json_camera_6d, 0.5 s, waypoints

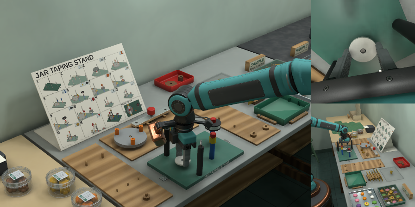R 93 188 1682, 1 88 48, 35 45 -82, 49. Base. Camera 997, 0 -88 -48
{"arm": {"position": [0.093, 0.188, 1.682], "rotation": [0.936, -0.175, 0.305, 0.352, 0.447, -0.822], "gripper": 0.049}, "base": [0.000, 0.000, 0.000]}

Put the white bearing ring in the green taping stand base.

{"arm": {"position": [0.093, 0.200, 1.689], "rotation": [0.936, -0.175, 0.306, 0.352, 0.448, -0.822], "gripper": 0.039}, "base": [0.000, 0.000, 0.000]}
